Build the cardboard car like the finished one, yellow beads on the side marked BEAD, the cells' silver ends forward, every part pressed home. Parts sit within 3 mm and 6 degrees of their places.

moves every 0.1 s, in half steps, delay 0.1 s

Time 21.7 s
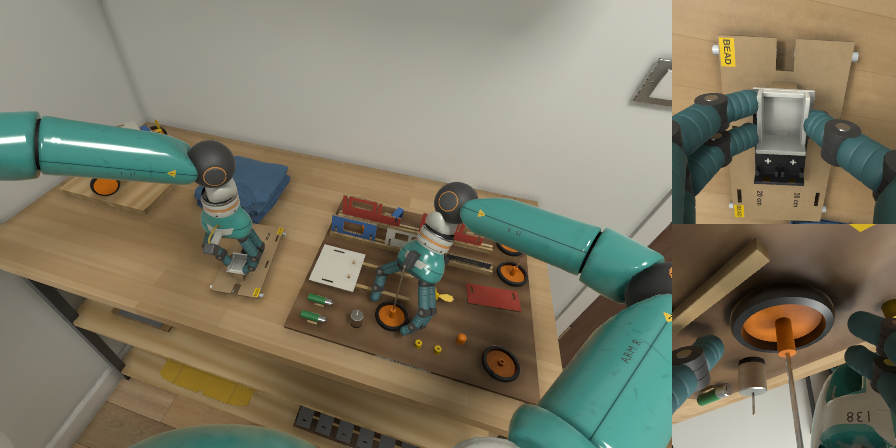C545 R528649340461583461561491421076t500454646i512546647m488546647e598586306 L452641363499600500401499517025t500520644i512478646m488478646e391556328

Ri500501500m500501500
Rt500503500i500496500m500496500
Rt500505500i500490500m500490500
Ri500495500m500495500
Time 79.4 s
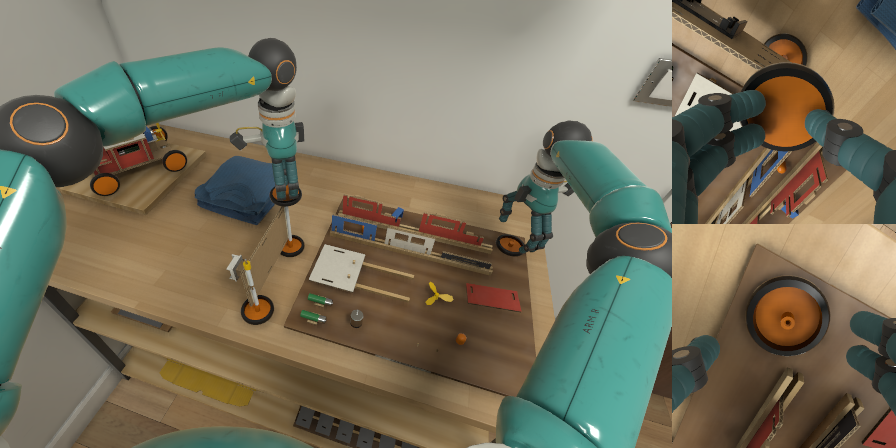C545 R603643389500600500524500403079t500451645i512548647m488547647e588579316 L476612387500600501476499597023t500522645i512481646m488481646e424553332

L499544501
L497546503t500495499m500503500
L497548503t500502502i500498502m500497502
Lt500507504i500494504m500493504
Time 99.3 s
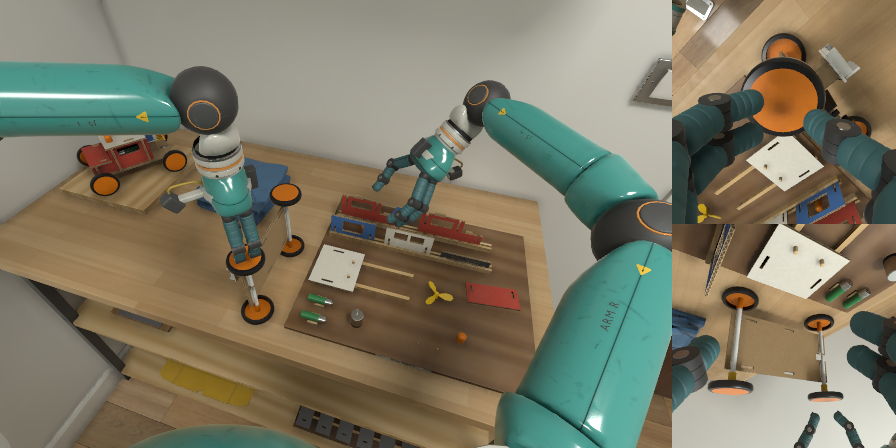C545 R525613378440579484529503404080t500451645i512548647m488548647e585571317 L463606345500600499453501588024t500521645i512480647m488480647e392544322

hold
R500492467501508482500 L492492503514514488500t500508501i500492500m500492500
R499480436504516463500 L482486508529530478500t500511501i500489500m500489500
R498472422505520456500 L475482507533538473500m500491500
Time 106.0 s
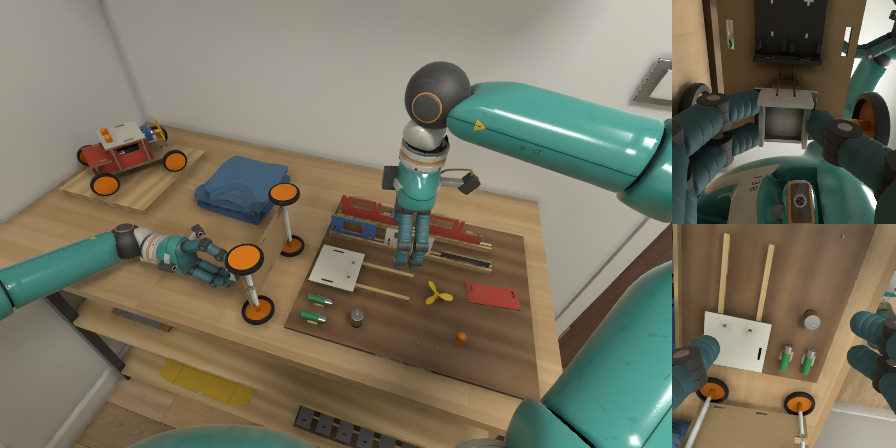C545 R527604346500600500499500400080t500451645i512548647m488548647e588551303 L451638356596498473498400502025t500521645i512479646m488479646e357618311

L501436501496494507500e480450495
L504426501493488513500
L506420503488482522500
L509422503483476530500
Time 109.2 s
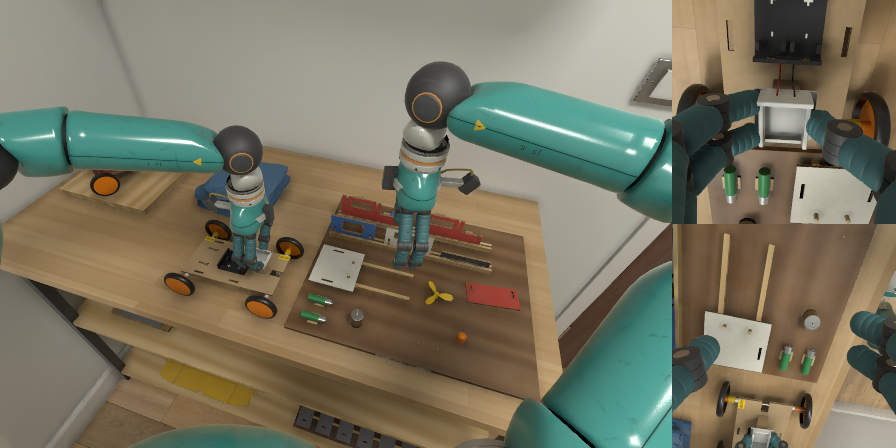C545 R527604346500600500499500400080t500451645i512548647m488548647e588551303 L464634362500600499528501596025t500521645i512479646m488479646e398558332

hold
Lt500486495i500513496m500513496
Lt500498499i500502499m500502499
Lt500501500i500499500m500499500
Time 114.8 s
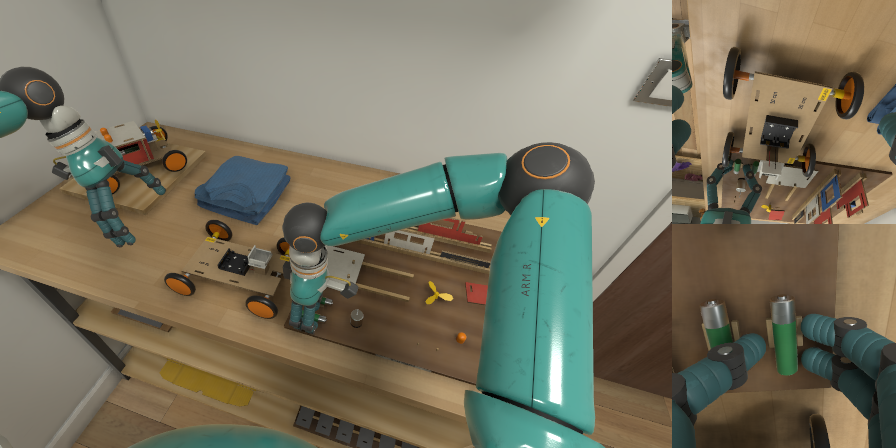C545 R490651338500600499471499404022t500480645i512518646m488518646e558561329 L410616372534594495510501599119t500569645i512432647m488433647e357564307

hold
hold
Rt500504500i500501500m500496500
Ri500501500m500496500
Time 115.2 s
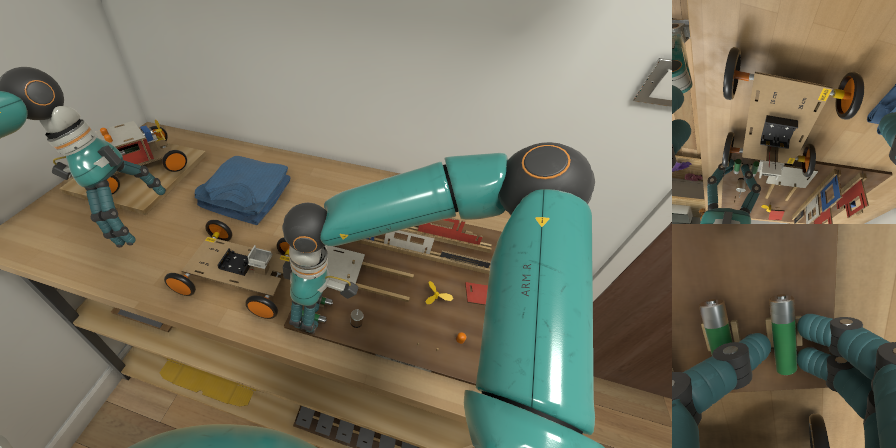C545 R490651338500600499471499404015t500483645i512516646m488515646e558561329 L410616372534594495510501599119t500569645i512432647m488433647e357564307

Rt500504500
Rt500501499i500496499m500498499
Rt500503498m500496498
Ri500495499
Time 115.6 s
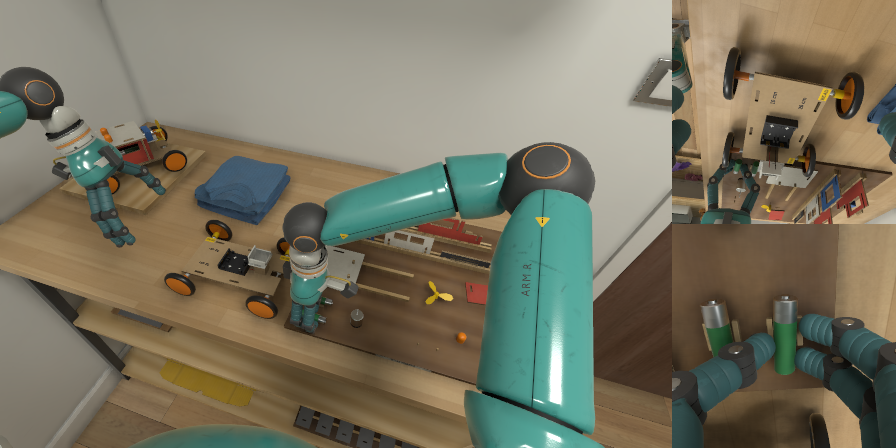C545 R490651338500600499471499404012t500486645i512517646m488514647e558561329 L410616372534594495510501599119t500569645i512432647m488433647e357564307

Rt500504499m500495498
Rm500496499
hold
hold
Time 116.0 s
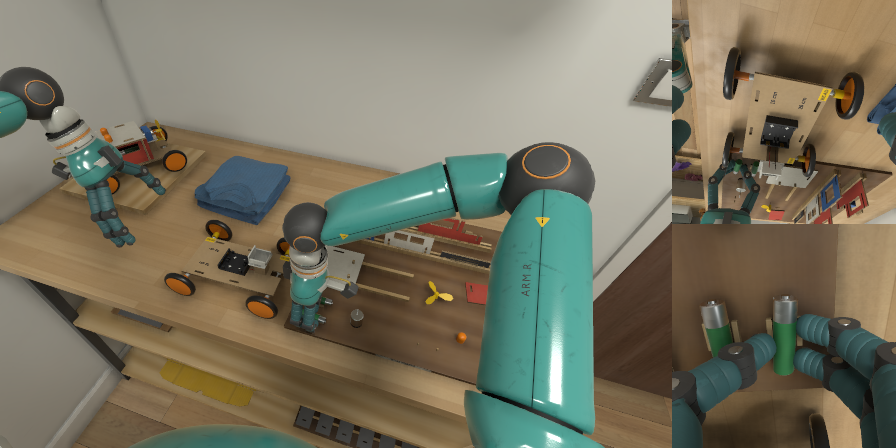C545 R490651338500600499471499404010t500486644i512515646m488513646e558561329 L410616372534594495510501599119t500569645i512432647m488433647e357564307

Rt500505498i500496499m500495498
Ri500495499m500494498
Rt500506498m500493498
Rt500507497i500494498m500493497
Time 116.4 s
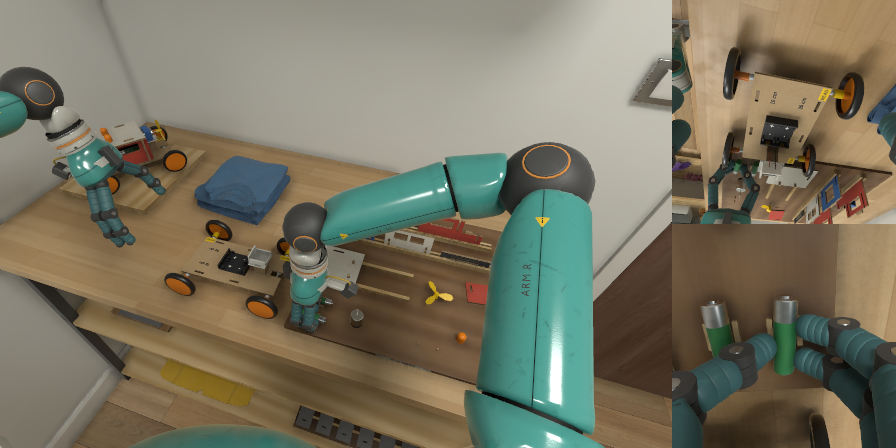C545 R490650338500600499471499404010t500487644i512515646m488513646e558561329 L410616372534594495510501599119t500569645i512432647m488433647e357564307

Rm500493497
Rm500492497
Rt500508497
hold
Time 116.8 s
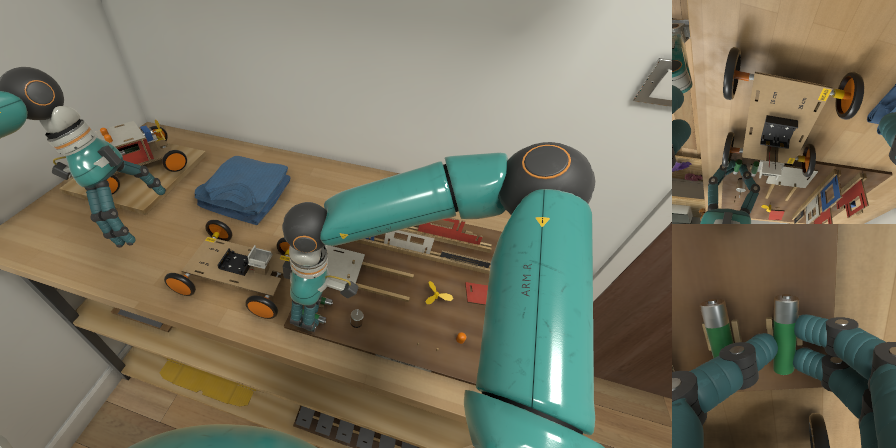C545 R490650338500600499471499404009t500487644i512514646m488512646e558561329 L410616372534594495510501599119t500569645i512432647m488433647e357564307

hold
hold
hold
hold
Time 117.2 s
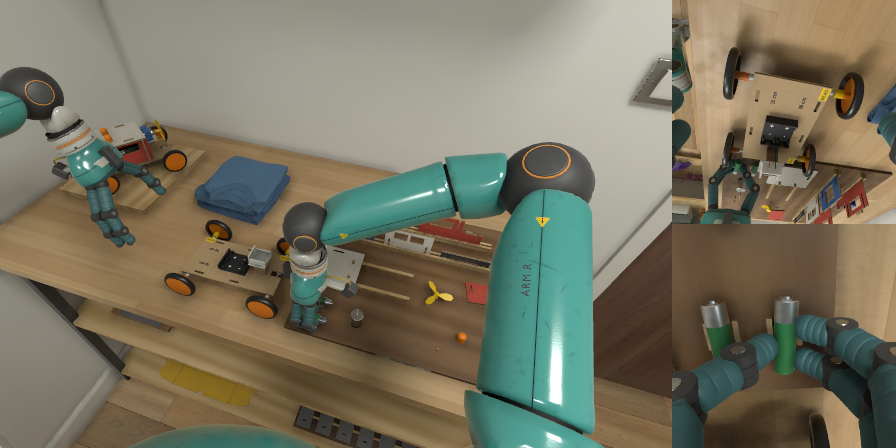C545 R490650338500600499471499404008t500488644i512514646m488512646e558561329 L410616372534594495510501599119t500569645i512432647m488433647e357564307

hold
Ri500494498m500491496
R501498501
R501476501e503482491
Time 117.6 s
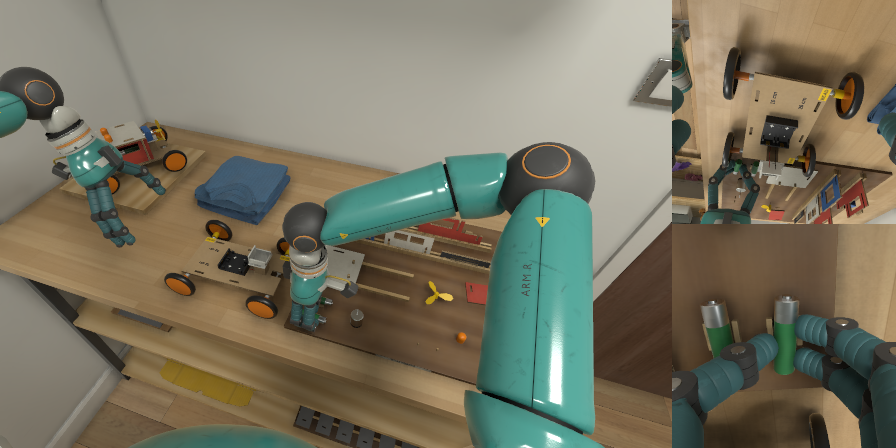C545 R490650338500600499471499404008t500488644i512514646m488512646e558561329 L410616372534594495510501599119t500569645i512432647m488433647e357564307

R500448500
R497420500
R496402502500496500500
R492398506500478500500
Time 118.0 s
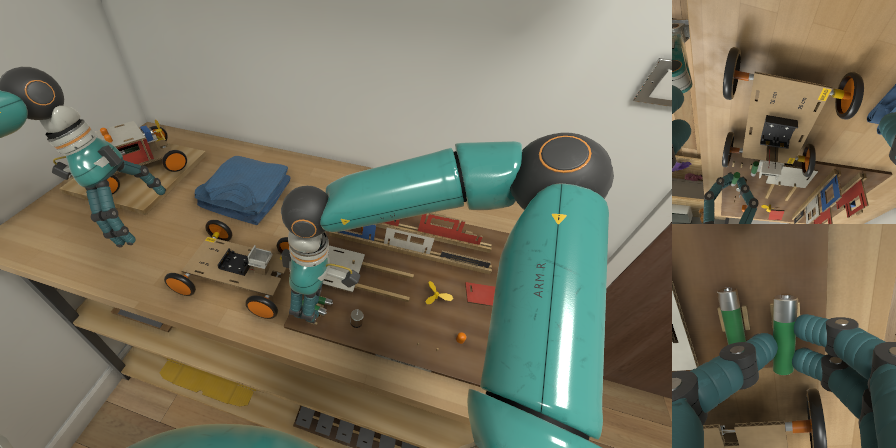C545 R490640338500600500471500404008t500487644i512514646m488512646e559556326 L410616372534594495510501599119t500569645i512432647m488433647e357564307

R483404512500460500500
R477430516500448500500e481482496
R474458519499442499500e475494507
R474478519499440499500e474506514
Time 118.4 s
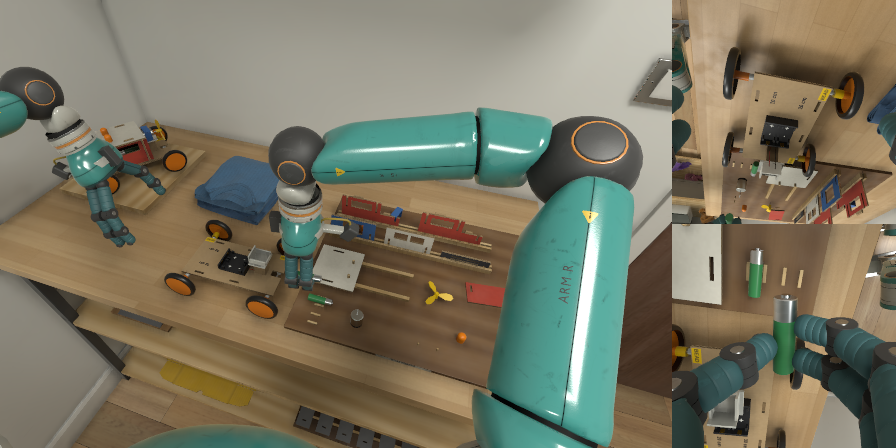C545 R487621341500600500497500400008t500487644i512514646m488512646e559550323 L410616372534594495510501599119t500569645i512432647m488433647e357564307

R474488519500440500500e475512515
R474494519501440501500e475514515
R474496519501440501500e475514515
R474498519501440499500
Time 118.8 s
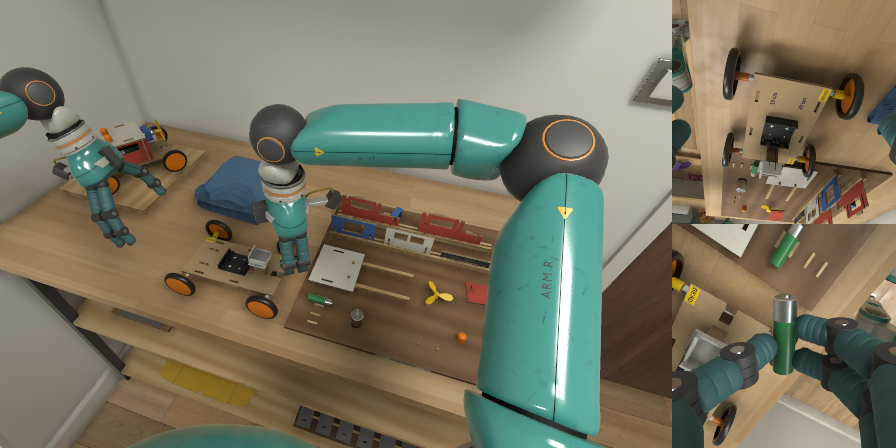C545 R481617345500600500540500409008t500487644i512514646m488512646e553552326 L410617372534594495510501599119t500569645i512432647m488433647e357564307

R474502519501440499500
R474502519500440500500
R474500519500440500500
R474498519501440501500
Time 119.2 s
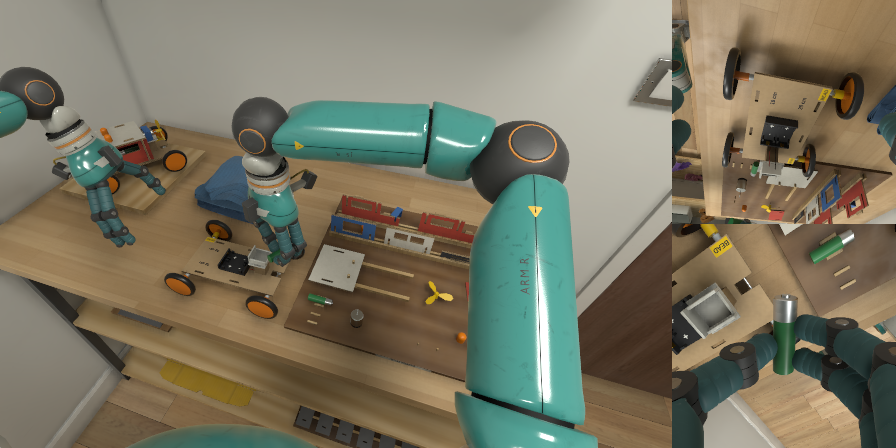C545 R475617350500600500576500435008t500487644i512514646m488512646e547556329 L410616372534594495510501599119t500569645i512432647m488433647e357564307

R475500521501440501500
R474500519500438500500
R474500519500438500500
R474500519500440500500e470508505
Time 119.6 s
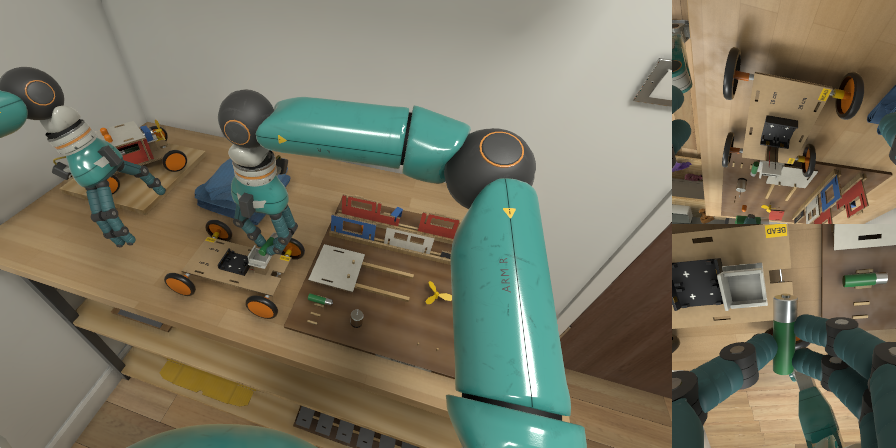C545 R470617354500600500597500476008t500487644i512514646m488512646e541559332 L410616372534594495510501599119t500569645i512432647m488433647e357564307

R475500518501440499500
R475500518503440500500
R474500519501440501500
R474500519500440500500
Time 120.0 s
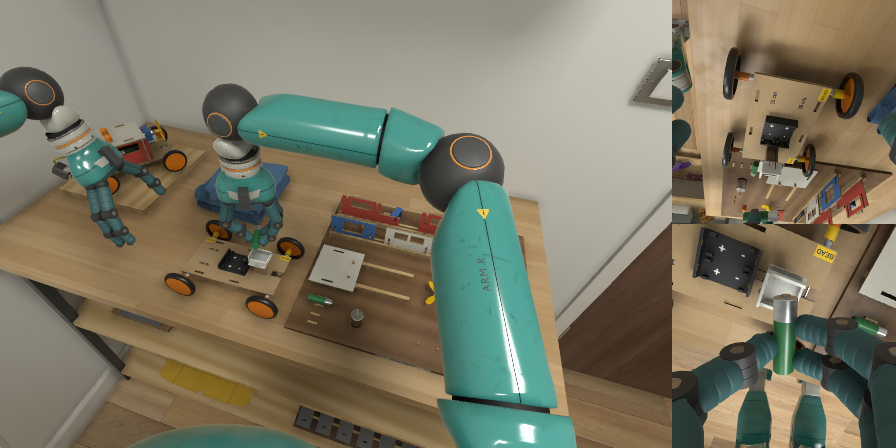C545 R464617358500600500598500521008t500487644i512514646m488512646e535562333 L410616372534594495510501599119t500569645i512432647m488433647e357564307

R474502519500440500500
R474502519500440500500
R475502518501438499500
R475506518501438499500
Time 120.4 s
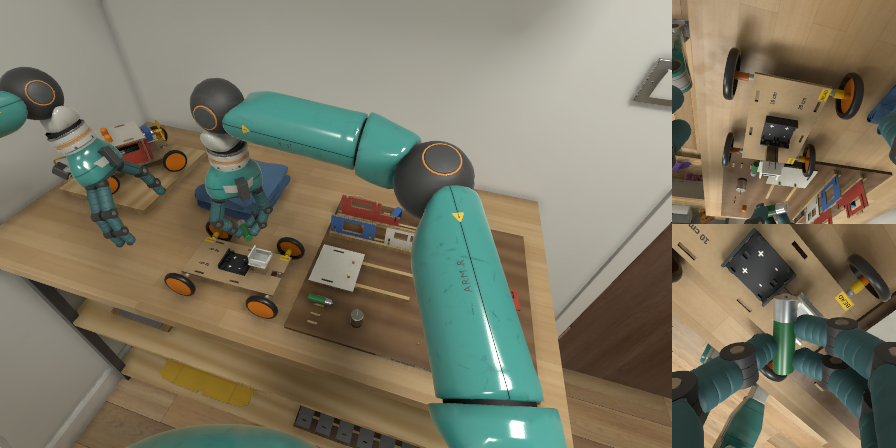C545 R458617362500600500579500561008t500487644i512514646m488512646e528565334 L410616372534594495510501599119t500569645i512432647m488433647e357564307

R474512519501440501500
R474526519500440500500
R477544519500442500500
R482578513500460500500
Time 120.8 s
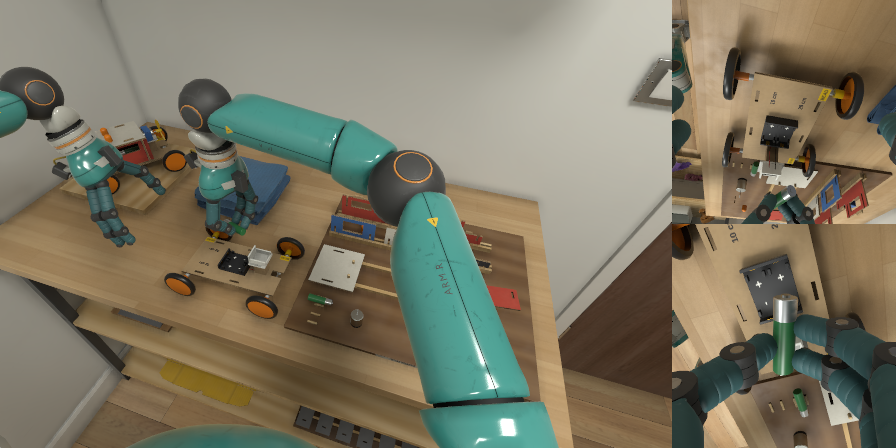C545 R453620367500600500544500590008t500487644i512514646m488512646e520569334 L410616372534594495510501599119t500569645i512432647m488433647e357564307

R492600509501482501500
R497572503
R499524501500498500500
hold
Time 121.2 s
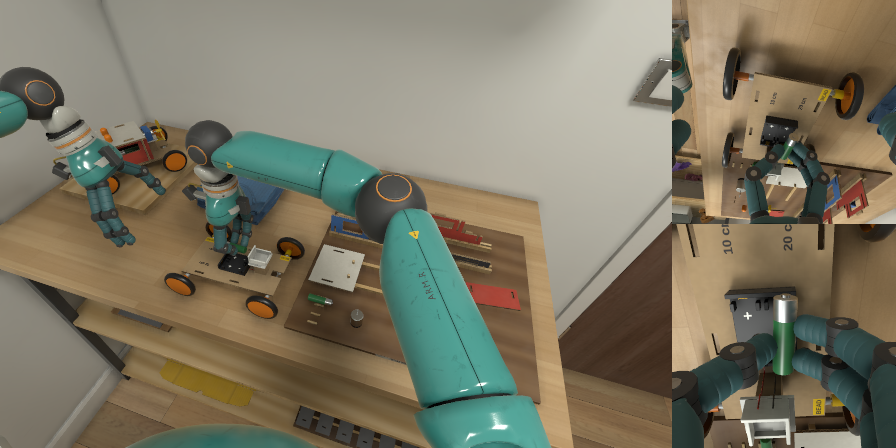C545 R450637368499600500526500597008t500487644i512514646m488512646e518579336 L410617372534594495510501599119t500569645i512432647m488433647e357564307

hold
hold
hold
hold
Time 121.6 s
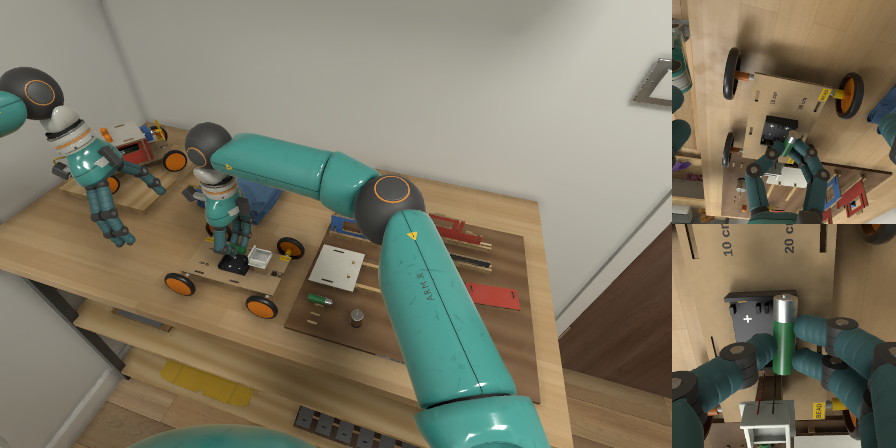C545 R450637368499600500526500597008t500487644i512514646m488512646e518579336 L410616372534594495510501599119t500569645i512432647m488433647e357564307

hold
hold
hold
hold
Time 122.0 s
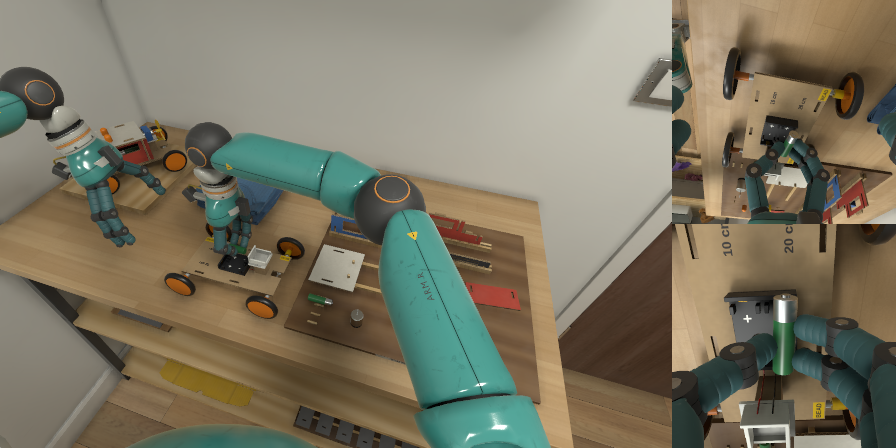C545 R450637368499600500526500597008t500487644i512514646m488512646e518579336 L410616372534594495510501599119t500569645i512432647m488433647e357564307

hold
hold
hold
hold
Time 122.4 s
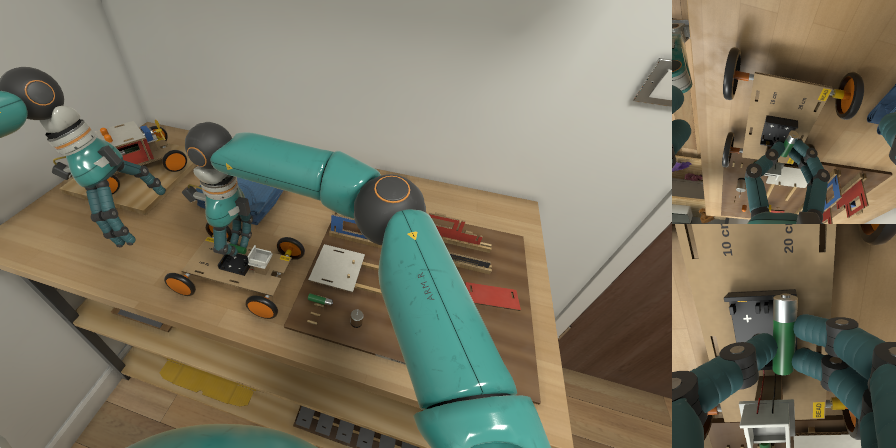C545 R450637368499600500526500597008t500487644i512514646m488512646e518579336 L410616372534594495510501599119t500569645i512432647m488433647e357564307

hold
hold
hold
hold
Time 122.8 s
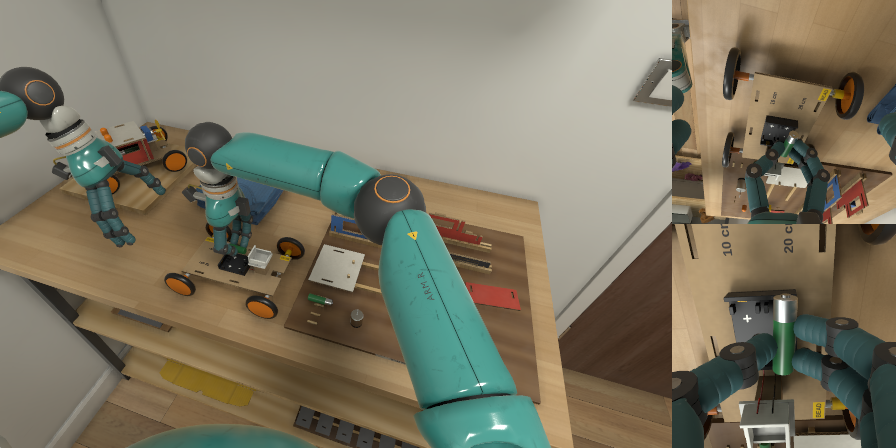C545 R450637368499600500526500597008t500487644i512514646m488512646e518579336 L410616372534594495510501599119t500569645i512432647m488433647e357564307

hold
R510506495503492508500
R519514491503484517500
R515518492503488514500
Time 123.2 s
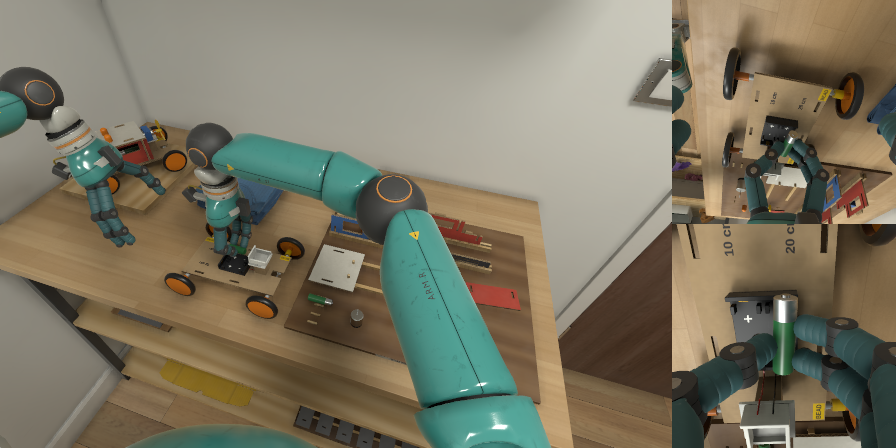C545 R450637368497600501523500597008t500487644i512514646m488512646e520579336 L410616372534594495510501599119t500569645i512432647m488433647e357564307

R506516497
R499510499
hold
Ri500497500m500492498
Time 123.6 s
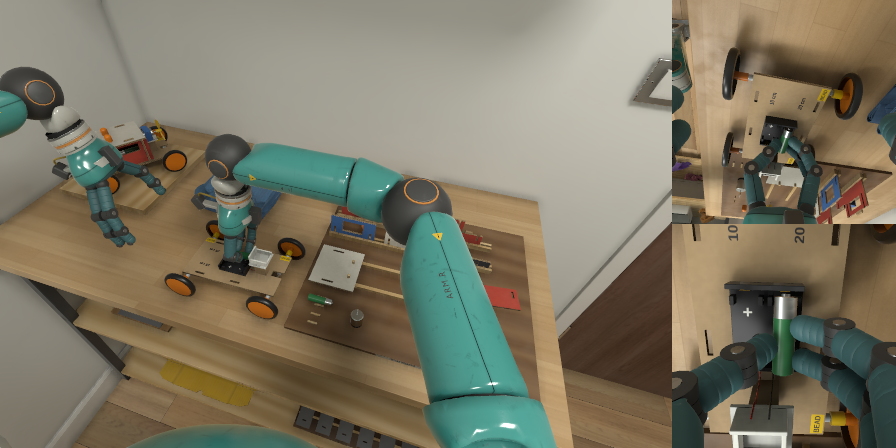C545 R452640367491600502518500598007t500488644i512512645m488511645e527581338 L410616372534594495510501599119t500569645i512432647m488433647e357564307

hold
hold
Rt500506497i500498499m500494497
Rt500502499i500499499m500498499
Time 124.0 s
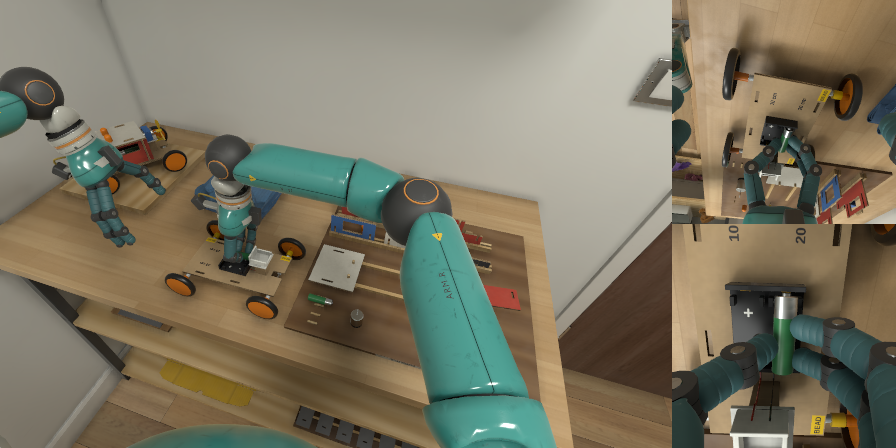C545 R452640367491600502518500598007t500488644i512512646m488512646e527581338 L410616372534594495510501599119t500569645i512432647m488433647e357564307

Rt500499500i500501500m500501500
Rt500498500i500502500m500502500
Rt500497500i500503500m500502500
Rt500498500i500502500
R499500501499502499500
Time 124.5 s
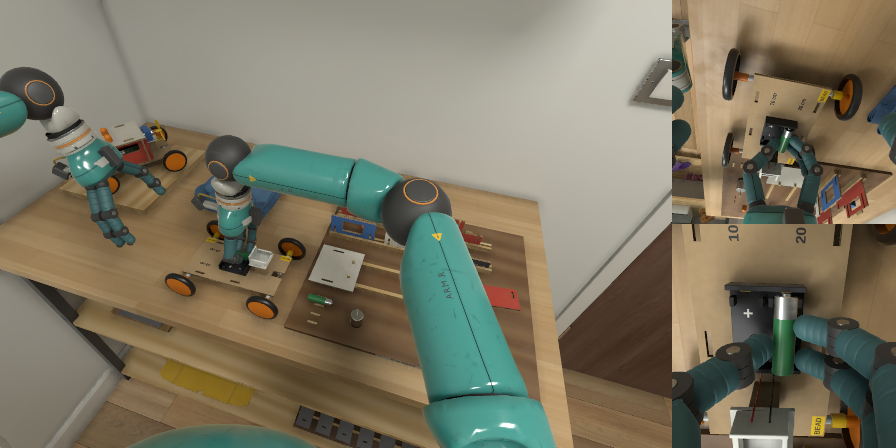C545 R452641367491600502518500598012t500485644i512514646m488514646e527581338 L410616372534594495510501599119t500569645i512432647m488433647e357564307

R493488505498508490500
R488476508497514483500
R490482505497512486500m500502500
R496494502t500499501i500501501
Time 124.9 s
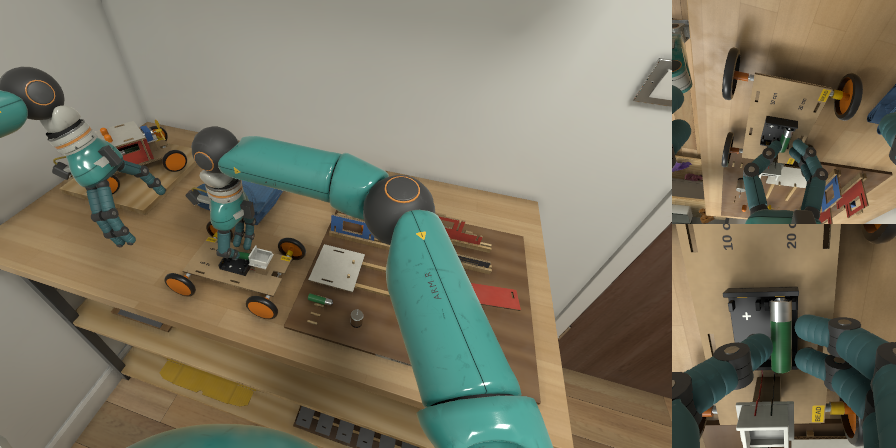C545 R451638368499600500525500597013t500484644i512515646m488514646e521579337 L410616372534594495510501599119t500569645i512432647m488433647e357564307

Rt500498501i500502501
Rt500502501i500498501m500496500
Rt500504500i500496500
Rt500505500i500495500m500496500
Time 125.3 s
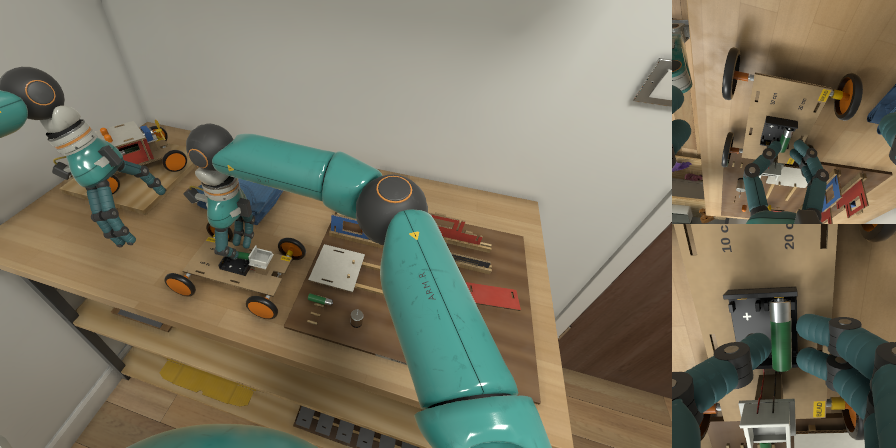C545 R451637368500600500526500597013t500484645i512515647m488514646e518579336 L410616372534594495510501599119t500569645i512432647m488433647e357564307

Rt500501500i500499500m500499500
Rt500504499i500496499m500497499
Rt500501500i500499500m500499500
Rt500505498i500496499m500497499
Rt500500501i500499501m500499501
Rt500502499i500498499m500499499
Rt500498501i500501500m500501500
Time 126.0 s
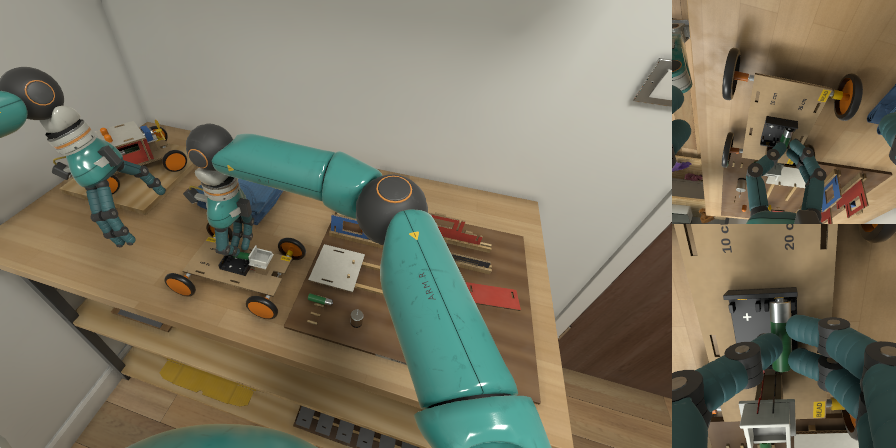C545 R451637368500600500526500597002t500490645i512509646m488509646e518579336 L410616372534594495510501599119t500569645i512432647m488433647e357564307

Rm500500501
Ri500501501
hold
R500502500
R500514500
R500526500
R500528500
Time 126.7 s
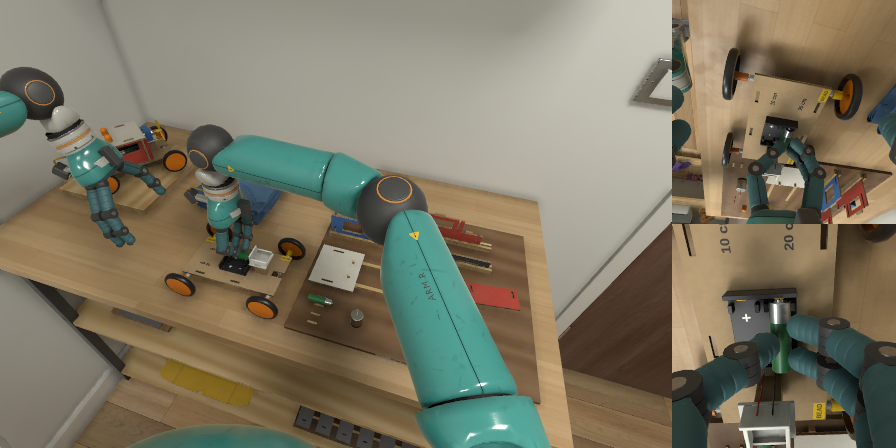C545 R451638368500600500526500597004t500489645i512510647m488510647e518579336 L410616372534594495510501599119t500569645i512432647m488433647e357564307

R500528500m500500499
R501524499t500501500
hold
Rt500503499i500499500m500497499
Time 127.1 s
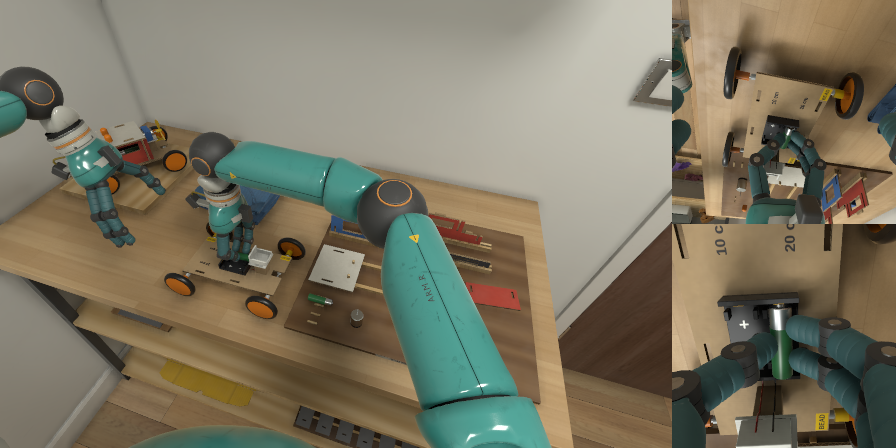C545 R451641368499600501526499597006t500487645i512509645m488510647e519581336 L410616371534594495510501599119t500569645i512432647m488433647e357564307

Rt500506498i500498500m500495499
hold
R501526499
R501532499
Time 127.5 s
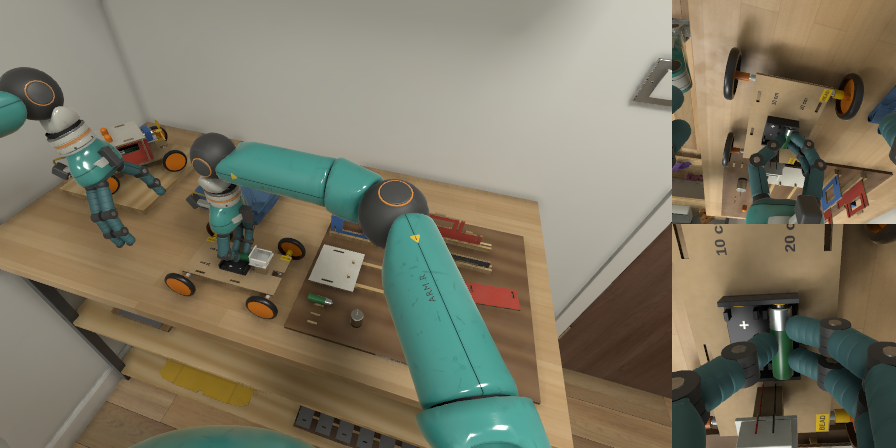C545 R451641368499600501526499597005t500488645i512509645m488510647e519581336 L410616371534594495510501599119t500569645i512432647m488433647e357564307

R501536499
R501540499
R501540499
R503536497
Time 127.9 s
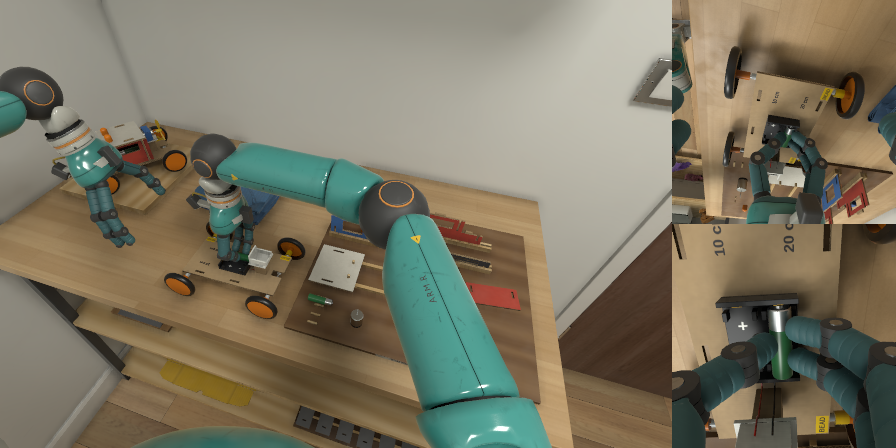C545 R450641368498600502526499597005t500487645i512509644m488510647e519581337 L410616371534594496510501599119t500569645i512432647m488433647e357564307

R503518497
R503498497e493492499
R501472499e493478496
R500452500m500495498e495470493
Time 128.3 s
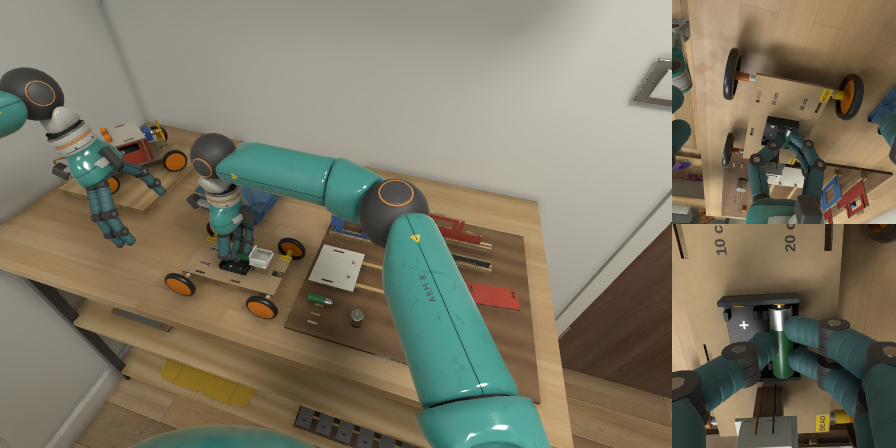C545 R451641368499600500526500597004t500488645i512509645m488510647e519580336 L410617372534594495510501599119t500569645i512432647m488433647e357564307

R499460499t500498501i500502501m500502500
Rm500504501
Ri500502501
hold
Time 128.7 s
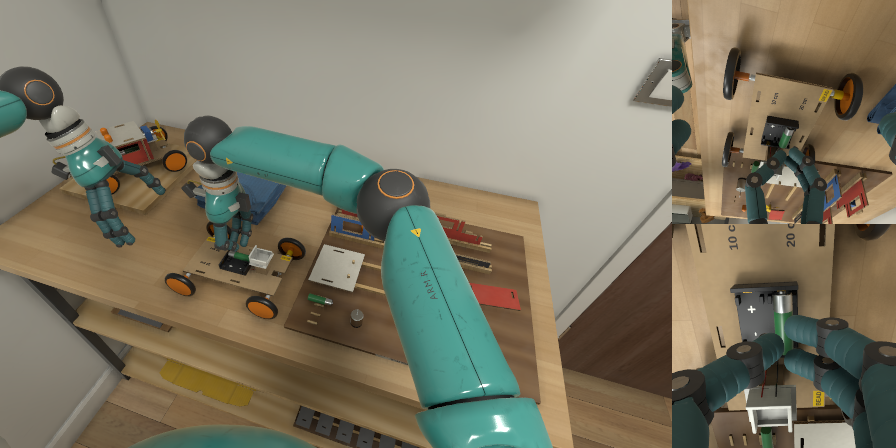C545 R451634368500600500526500597001t500490645i512509646m488508646e518576336 L410616371534594495510501599119t500569645i512432647m488433647e357564307

R501496499500504500500t500495500i500505500m500505500
R513474495500526500500t500489500i500511500m500511500
R524452489500548500500
R529450486500558500500
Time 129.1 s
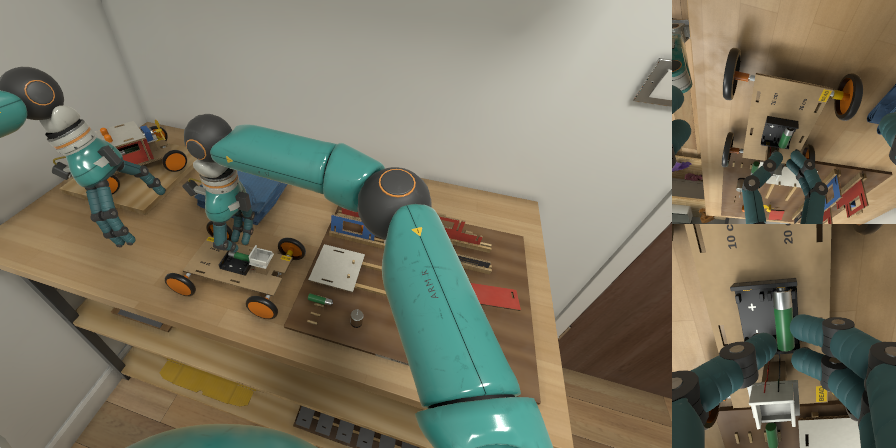C545 R452632368500600500533500594012t500485645i512514646m488514646e520575336 L410616372534594495510501599119t500569645i512432647m488433647e357564307

R529464486500560500500
R528476488500560500500
R528484488500562500500
R528490488500562500500
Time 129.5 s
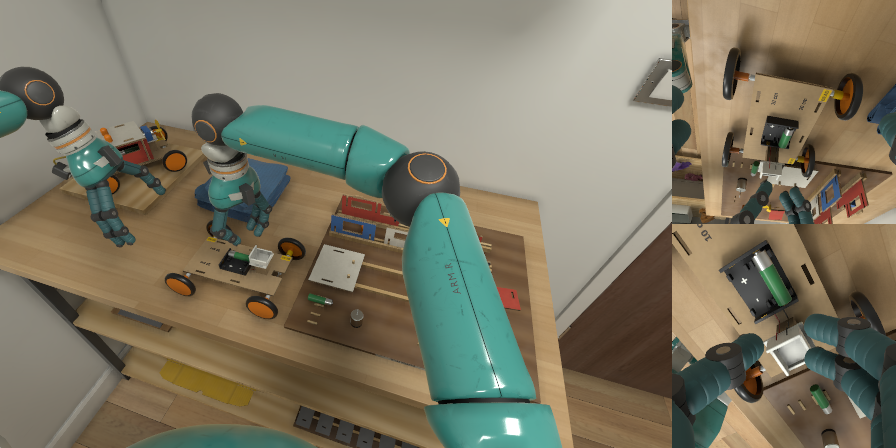C545 R458623365500600500571500571025t500479645i512520646m488521646e527569335 L410616372534594495510501599119t500569645i512432647m488433647e357564307

R526494486499560501500
R528496485499560501500
R529498486500560500500e532484495
R528500488500560500500e527484495
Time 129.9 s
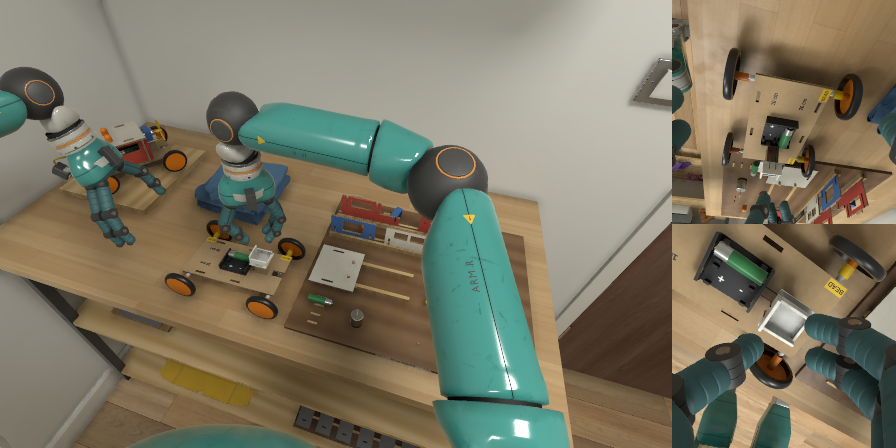C545 R464622362500600500595500532025t500479645i512521646m488521646e534566335 L410616372534594495510501599119t500569645i512432647m488433647e357564307

R528502488499560499500e528486493
R528500488499560499500
R528500488500562500500
R529500486500562500500
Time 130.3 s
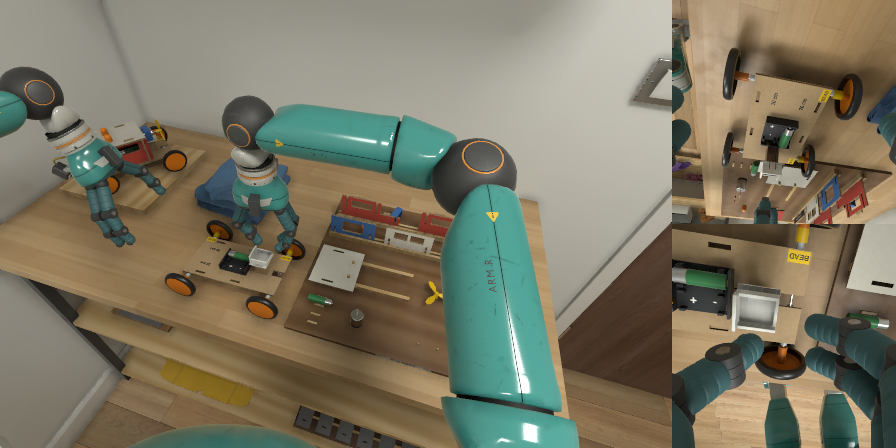C545 R470622359501600500599499488025t500479645i512521646m488521646e541563333 L410616372534594495510501599119t500569645i512432647m488433647e357564307

R529500486500560500500
R528500488500560500500
R526500486500560500500
R526500486500560500500e529482486
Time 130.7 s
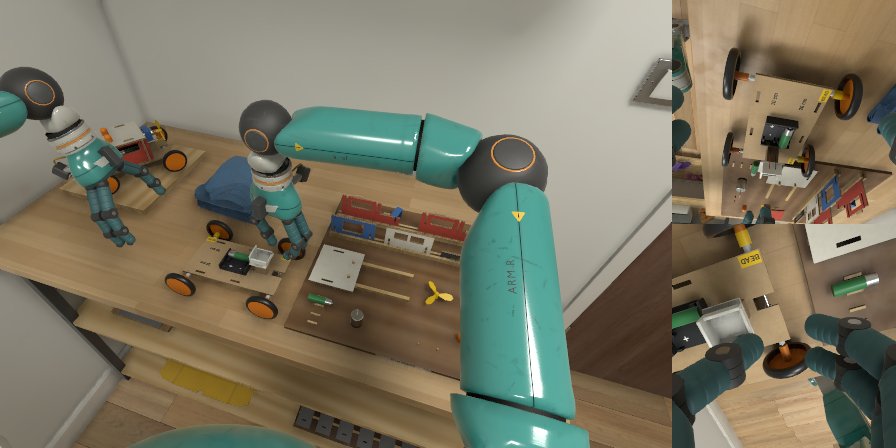C545 R477622356500600500584500445025t500479645i512521646m488521646e547560331 L410616372534594495510501599119t500569645i512432647m488433647e357564307

R529500486500560500500e526482486
R528502488500560500500e529486486
R528506488499560501500e525488488
R528510488500560500500
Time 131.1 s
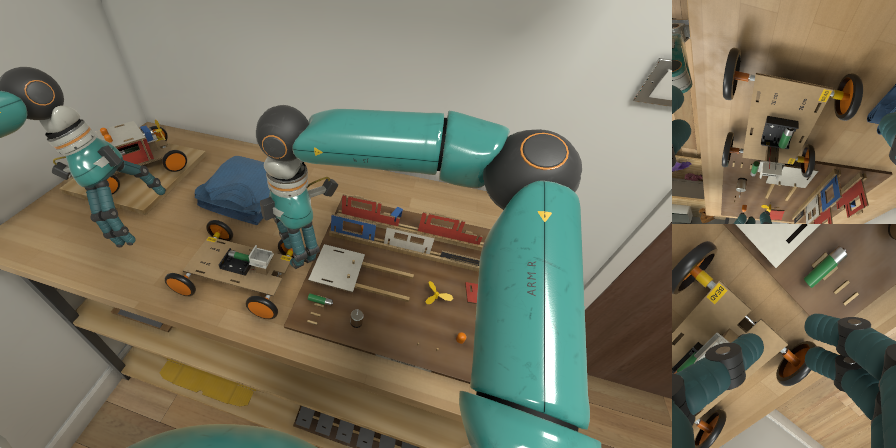C545 R483622353500600500551500414025t500479645i512521646m488521646e553557328 L410616372534594495510501599119t500569645i512432647m488433647e357564307

R529518486500562500500
R528534488500562500500
R528552488500560500500
R526584486500558500500
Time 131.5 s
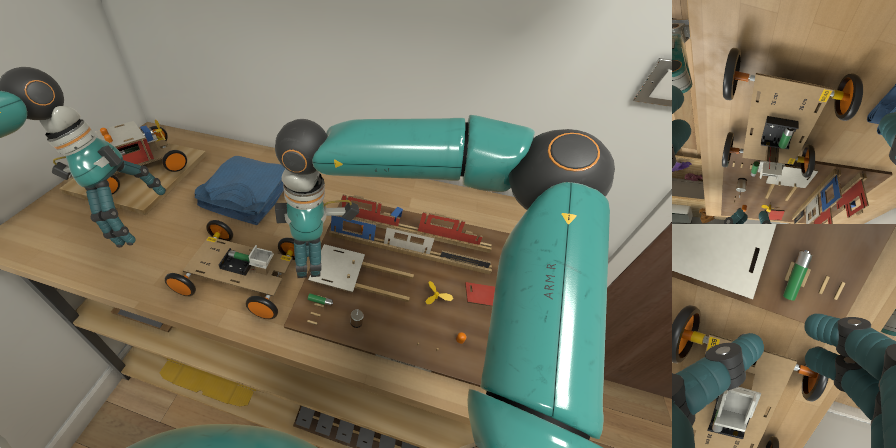C545 R489626350500600500508500400025t500479645i512521646m488521646e559556326 L410616372534594495510501599119t500569645i512432647m488433647e357564307

R522600488499552501500
R514568494499530501500e505522507
R504522498500510500500
R500500500
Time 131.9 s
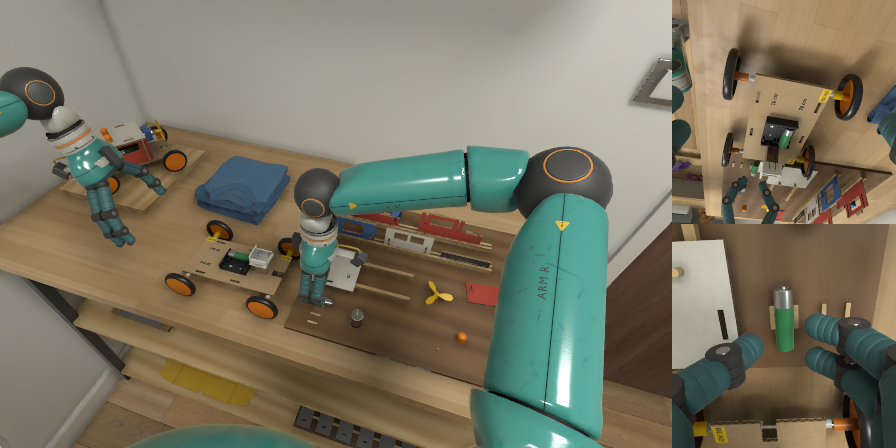C545 R494643348500600499473499404025t500479645i512521646m488521646e562561327 L410617372534594495510501599119t500569645i512432647m488433647e357564307

hold
R500504500
R497520500500498500500t500503499i500498499m500498499
R497536500t500501500i500498500m500498500
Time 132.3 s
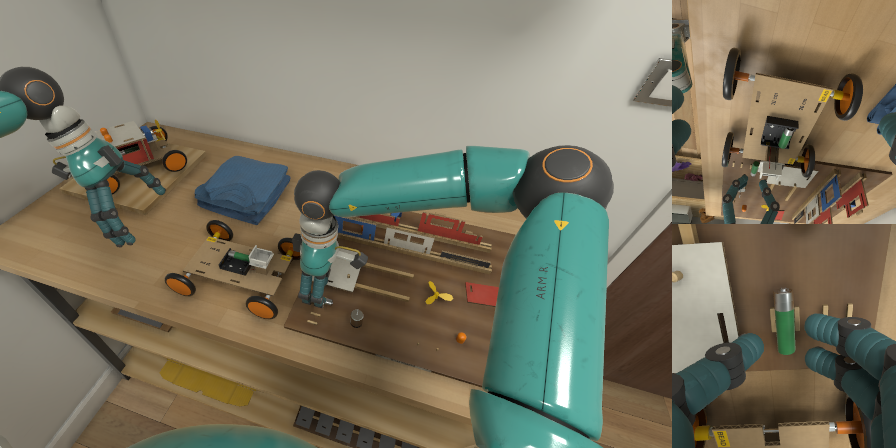C545 R494643348500600500472500404025t500479645i512521646m488521646e562561327 L410616372534594495510501599119t500569645i512432647m488433647e357564307

R497536500500498500500t500503500i500498500m500498500
R497526500t500506498i500495499m500495499
Rt500499500i500501500m500501500
R500504500i500501501m500501501
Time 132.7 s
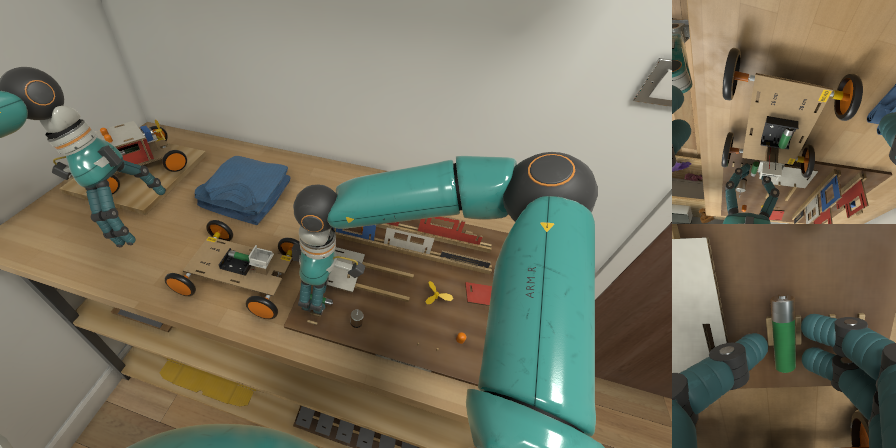C545 R493650348500600500474500404019t500482644i512518646m488518646e561565329 L410616372534594495510501599119t500569645i512432647m488433647e357564307

Rm500502501
Rt500503501i500496500m500496500
Rt500503501i500496500
Rt500504500i500495500m500495500
